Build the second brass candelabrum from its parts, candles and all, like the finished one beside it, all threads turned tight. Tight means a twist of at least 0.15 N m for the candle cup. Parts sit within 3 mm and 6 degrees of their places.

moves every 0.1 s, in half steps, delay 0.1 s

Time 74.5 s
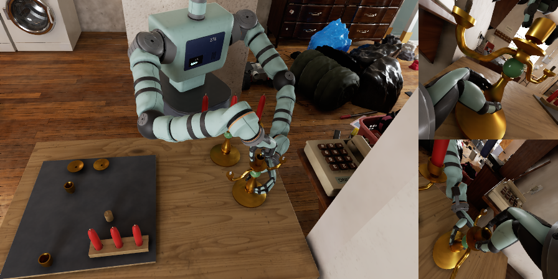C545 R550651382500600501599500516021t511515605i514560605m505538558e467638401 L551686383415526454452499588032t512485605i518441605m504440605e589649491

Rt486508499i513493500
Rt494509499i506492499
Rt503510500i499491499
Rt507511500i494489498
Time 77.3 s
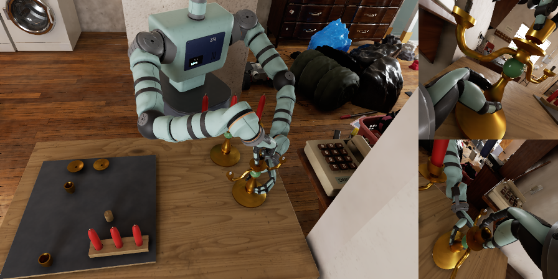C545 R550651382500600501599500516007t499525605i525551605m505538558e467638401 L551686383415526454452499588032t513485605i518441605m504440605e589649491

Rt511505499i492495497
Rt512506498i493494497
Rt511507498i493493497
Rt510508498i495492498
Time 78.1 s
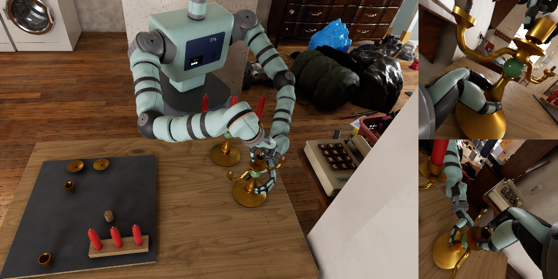C545 R550652382500600501599500516016t512519605i512557605m505538558e467638401 L551686383415526454452499588032t513485605i518441605m504440605e589649491

Rt495498500i506502500
Rt487502500i512498500
Rt483506500i515494500
Rt487508500i511493500
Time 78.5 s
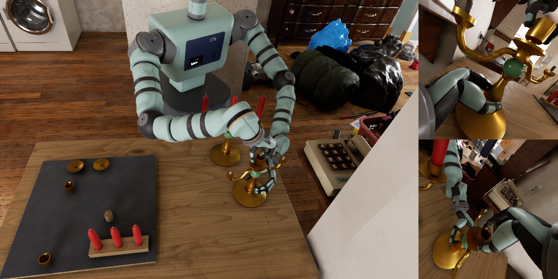C545 R550651382499600501599500516019t505516605i520559606m505538558e467638401 L551686383415526454452499588032t513485605i518441605m504440605e589649491

Rt495509499i504492499
Rt504511500i498490499
Rt508511500i495490498
Rt508506500i495493498 Lt504479495m500507498
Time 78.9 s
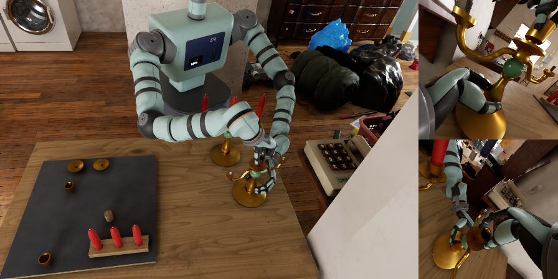C545 R550651382499600501599500516006t498525605i527550605m505538558e467638401 L551686383415526454452500588032t513485605i518441605m504440605e589649491

Rt508505500
Rt508504500i494494498
Rt510504499i494495497
Rt511504499i493495498
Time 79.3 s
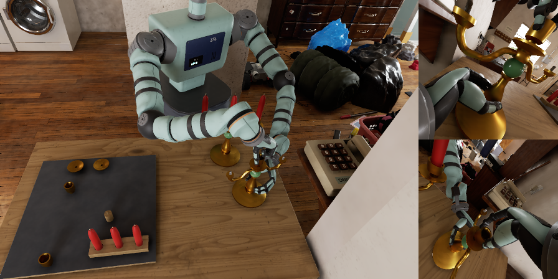C545 R550651382500600501599500516007t500524605i524551606m505538558e467638401 L551686383415526454452500588032t514485605i518441605m504440605e589649491

Rt512505498i493495497
Rt511507498i492494497
Rt511508498i494493498
hold
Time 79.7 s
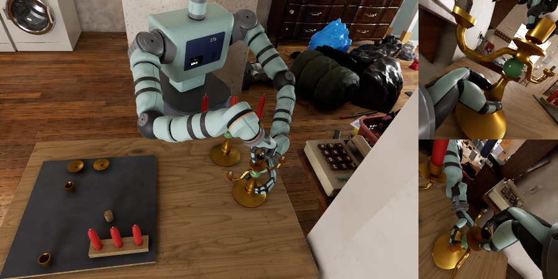C545 R550652382499600501599500516014t508520605i516555605m505538558e467638401 L551686383415526454452500588032t514485605i518441605m504440605e589649491

Rt505500500i498501500
Rt503497500i499504500
Rt502496500i499505500
Rt497497500i503503500
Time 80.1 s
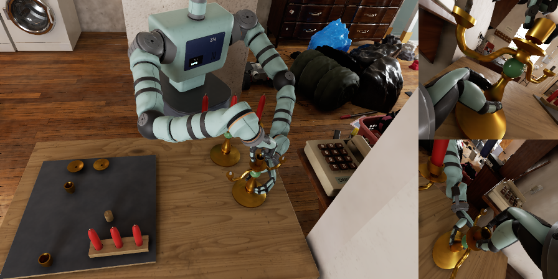C545 R550651382500600501599500516018t513518605i513558605m505538558e467638401 L551686383415526454452500588032t514485605i518441605m504440605e589649491

Rt489500500i509500500
Rt484505500i515495500
Rt484508499i513493500 Lt502479495
Rt492509499i507492499
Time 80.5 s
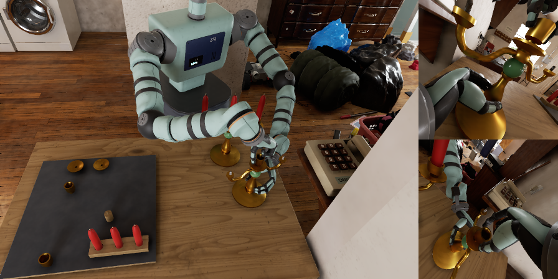C545 R550651382499600501599500516018t501517605i524558606m505538558e467638401 L551686383415526454452500588032t514485605i518441605m504440605e589649491

Rt501510500i500491499
Rt507510500i495490498
Rt509507500i495492498
Rt508505500i495494498
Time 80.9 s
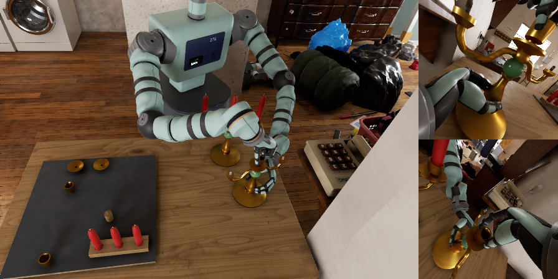C545 R550651382499600501599500516005t498526605i527550605m505538558e467638401 L551686383415526454452500588032t514485605i518441605m504440605e589649491

Rt508504500i495494498
Rt509504500i494495498
Rt510504499i493495497
Rt511505498i493495497
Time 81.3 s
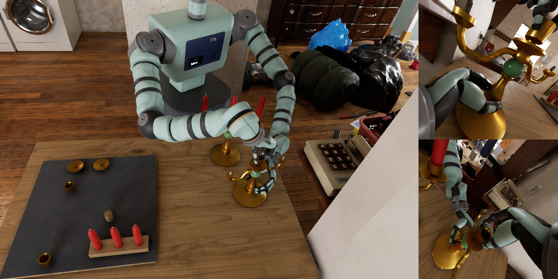C545 R550651382500600501599500516008t501524605i524552606m505538558e467638401 L551686383415526454452500588032t514485605i518441605m504440605e589649491

Rt512506498i493494497
Rt511507498i494493498
Rt509508498i495492498
Rt505500500i496501500
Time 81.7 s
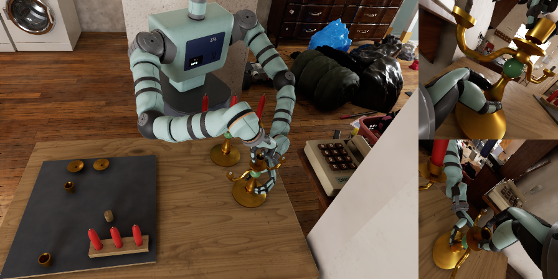C545 R550652382499600501599500516014t509520605i515555605m505538558e467638401 L551686383415526454452500588032t514485605i518441605m504440605e589649491

Rt504498500i498503500
Rt503496500i499505500
Rt500497500i501504500 Lt501479495
Rt492498500i507502500
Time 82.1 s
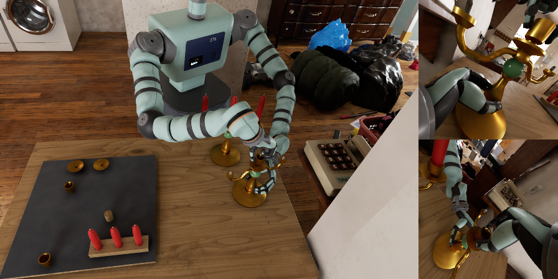C545 R550651382500600501599500516019t514517605i512559605m505538558e467638401 L551686383415526454452500588032t514485605i518441605m504440605e589649491

Rt485503500i513497500
Rt483507500i515493500
Rt489509500i510492500
Rt498510500i503491499
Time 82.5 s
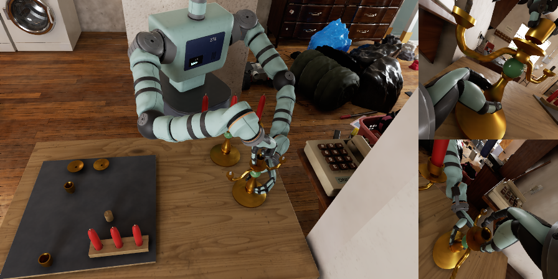C545 R550651382499600501599500516015t498519605i526556606m505538558e467638401 L551686383415526454452499588032t513485605i518441605m504440605e589649491

Rt505511500i496490498
Rt508510500i494490498
Rt508506500i495493498
Rt508504500i495494498
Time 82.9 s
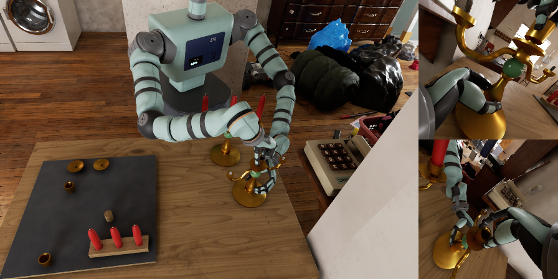C545 R550651382500600501599500516005t498526605i526550605m505538558e467638401 L551686383415526454452499588032t513485605i518441605m504440605e589649491

Rt509504500i494494498
Rt509504499i493495497
Rt510504498i493495497
Rt511505498i493494497
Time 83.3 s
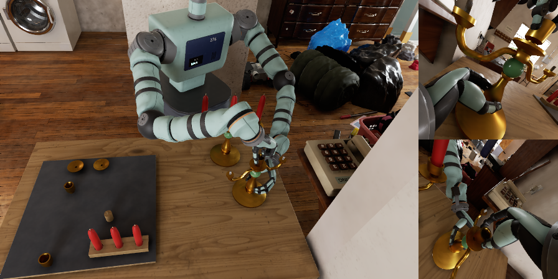C545 R550651382500600501599500516009t502524605i522553605m505538558e467638401 L551686383415526454452499588032t513485605i518441605m504440605e589649491

Rt510506498i493494498
R499496504t510508498
Rt508509498i497492498
Rt505499500i498502500
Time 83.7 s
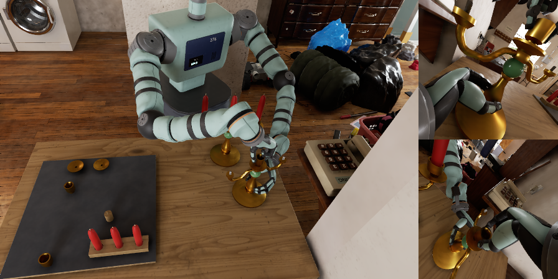C545 R550652382500600501599500516014t510520605i514556605m505538558e467638401 L551686383415526454452499588032t513485605i518441605m504440605e589649491

Rt503496500i498504500
Rt501495500i499505500
Rt495497500i504503500
Rt488501500i511499500
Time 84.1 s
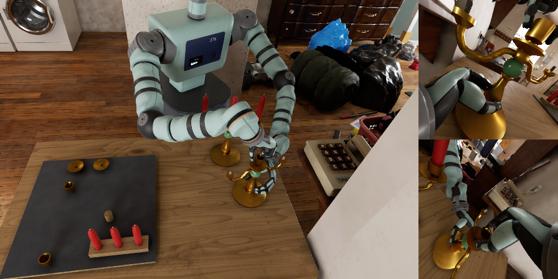C545 R550651383500600501599500516020t513516605i512560605m505538558e467638401 L551686383415526454452500588032t513485605i518441605m504440605e589649491

Rt483506500i515494500
Rt486508499i513493500
Rt494509499i506492499
Rt503510500i499491499
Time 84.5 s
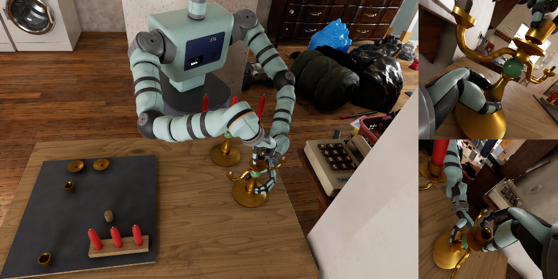C545 R550652382499600501599500516013t497521605i528555606m505538558e467638401 L551686383415526454452499588032t513485605i518441605m504440605e589649491

Rt507510500i494489498
Rt508506500i494492498
Rt508505500i495494498
Ri495495498
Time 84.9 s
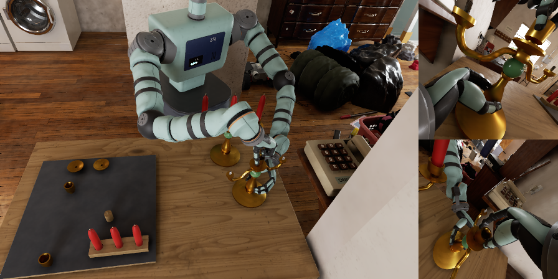C545 R550651383500600501599500516006t499526605i526550605m505538558e467638401 L551686383415526454452499588032t513485605i518441605m504440605e589649491

Rt509504500i494495498 Lt503480495i499513496
Rt510505499i493495497
Rt511505498i492495497
Rt511506498i493494497
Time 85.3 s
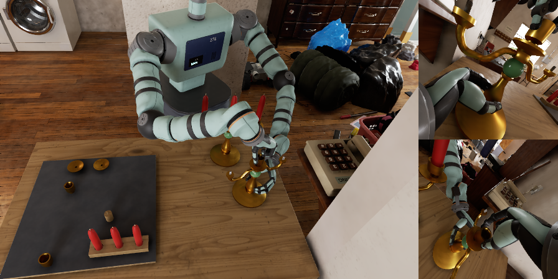C545 R550651383500600501599500516011t503522605i521554606m505538558e467638401 L551686383415526454452499588032t513485604i518441605m504440605e589649491

Rt511508498i494493498
Ri496492498
Rt505500500i497501500
Rt502497500i498503500
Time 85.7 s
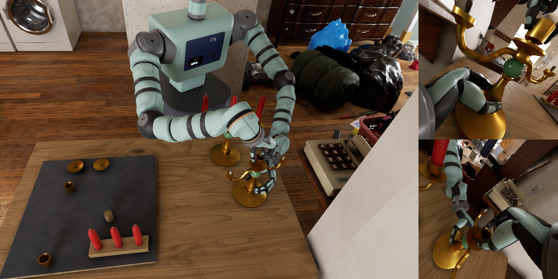C545 R550652382499600501599500516014t512520605i513556605m505538558e467638401 L551686383415526454452500588032t513485604i518441605m504440605e589649491

Rt502495500i499505500
Rt498496500i502503500
Rt491499500i508501500
Rt485504500i514496500
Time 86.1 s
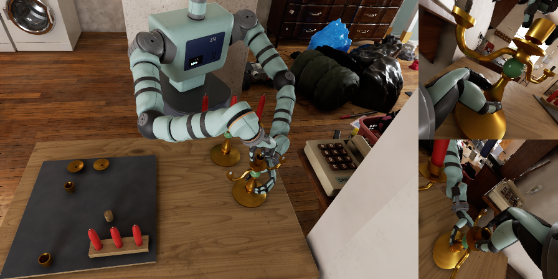C545 R550651383499600501599500516021t512516605i513560605m505538558e467638401 L551686383415526454452500588032t513485604i518441605m504440605e589649491

Rt484508499i514493500
Rt490509499i508492499
Rt499510500i502491499
Rt506510500i496490498
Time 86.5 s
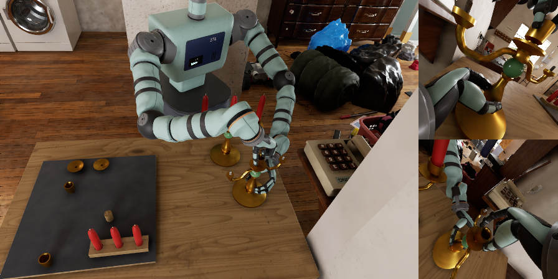C545 R550652382499600501599500516010t496523605i528553605m505538558e467638401 L551686383415526454452500588032t513485604i518441605m504440605e589649491

Rt508510500i495490498
Rt508505500i495493498
Rt508504500i494494498
Rt509504500
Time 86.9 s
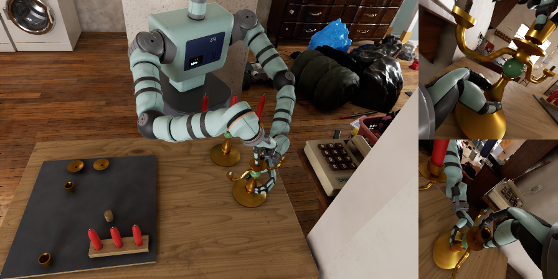C545 R550651382500600501599500516006t499526605i526550605m505538558e467638401 L551686383415526454452500588032t513485604i518441605m504440605e589649491

Rt510504499i493495497
Rt511505498i493495497
Rt512506498i492494497
Rt512507498i493493498
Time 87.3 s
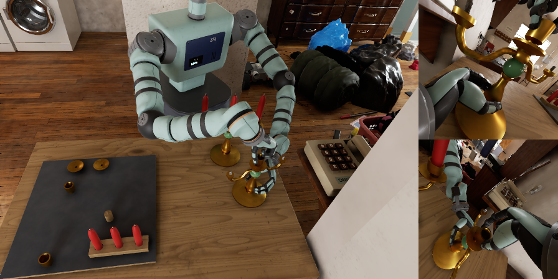C545 R550652383499600501599500516012t504522605i520554605m505538558e467638401 L551686383415526454452500588032t513485604i518441605m504440605e589649491

Ri495492498
Rt508509498
Rt504498500i498502500
Rt502496500i498505500
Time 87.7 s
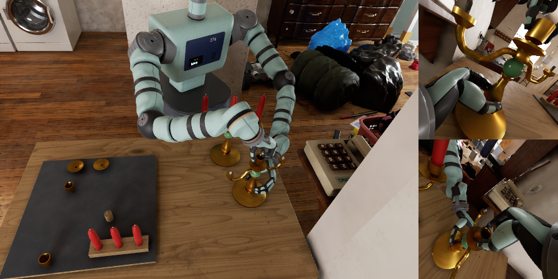C545 R550652382500600501599500516015t512520605i513556605m505538558e467638401 L551686383415526454452500588032t513485604i518441605m504440605e589649491

Rt500496500i500504500
Rt494498500i506502500
Rt487502500i512498500
Rt483506500i515494500
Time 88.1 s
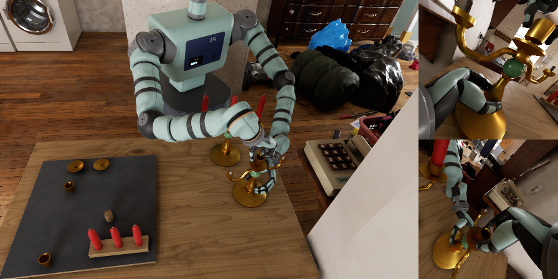C545 R550651383500600501599500516020t510516605i515560606m505538558e467638401 L551686383415526454452500588032t513485604i518441605m504440605e589649491

Rt487508500i511492500
Rt495509499i504492499
Rt504511500i498490498
Rt508511500i494490498
